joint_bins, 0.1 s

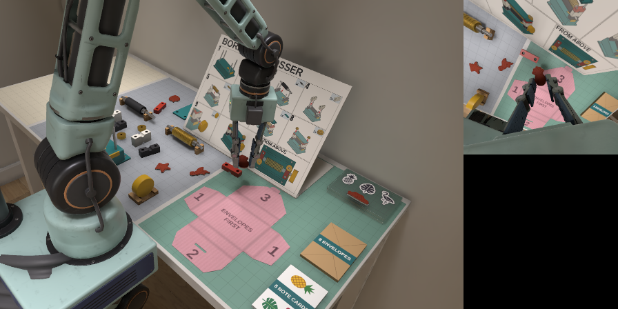R joints 12 12 5 121 -1 47 -52, 413 -44 93, -1 1 -100, 72 -69 -1, 26. Torso joints 267. Base. Camera -168 -470 641, 62 50 -60, 67 -74 8

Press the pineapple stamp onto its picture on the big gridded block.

136 131 123 124 131 130 124 1 128 128 128 128
